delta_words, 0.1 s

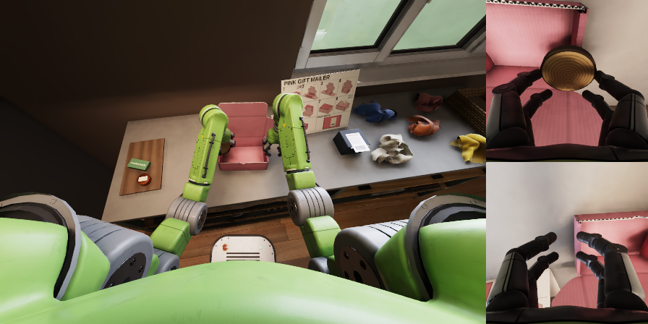R 142 612 408, 0 100 0, -100 0 1, 30, tips 19 -23 146, 18 23 146, -18 23 146, -18 -23 146. L -100 623 463, -2 94 34, -100 -1 -5, 77, tips 18 48 146, 18 -45 147, -18 -33 146, -18 35 146. Base. Head 0 60. Camera 744, 0 87 50, 100 0 0

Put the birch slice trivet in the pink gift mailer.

R right 0 tipaway 0 open 1t500500500i500500500m500500500r500500500 L right 60 down 8 away 8 cw 1 close 15t500495500i500509500m500500500r500500500 B500500500
